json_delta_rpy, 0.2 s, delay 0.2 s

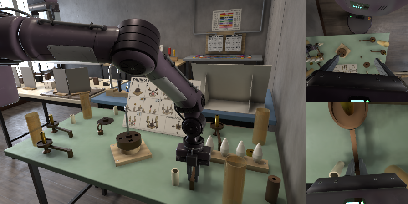R 427 -535 809, 0 0 -100, 24 -97 0, 12. L 306 -32 1317, 0 0 -100, 0 100 0, 110. Base. Camera -138 -764 1308, 78 53 -33, 54 -84 -5

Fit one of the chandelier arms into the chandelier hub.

{"right": {"position": {"x": -0.5, "y": -0.5, "z": 8.9}, "grip": 0.00}}
